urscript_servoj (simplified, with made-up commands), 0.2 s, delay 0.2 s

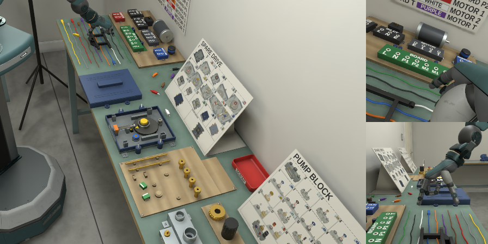R joints -70 34 116 -8 35, 222 536 91, -29 22 -93, 73 67 -7, 72, tips 15 -12 123, 16 105 124, 6 44 74. Torso joints 677. Base. Camera 1241 -863 1109, -26 70 -67, 88 45 12
servoj([-1.2198, 0.5884, 2.0260, -0.1358, 0.6112])
rq_move(64)
set_thumb([0.015, -0.012, 0.123])
set_index([0.016, 0.105, 0.124])
set_middle([0.006, 0.044, 0.074])
set_torso([0.677])
set_base([0.000, 0.000, 0.0000])

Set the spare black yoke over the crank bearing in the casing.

servoj([-1.2781, 0.6376, 1.9567, -0.1153, 0.6118])
set_thumb([0.016, -0.012, 0.122])
set_index([0.016, 0.106, 0.124])
set_base([0.000, 0.000, 0.0001])
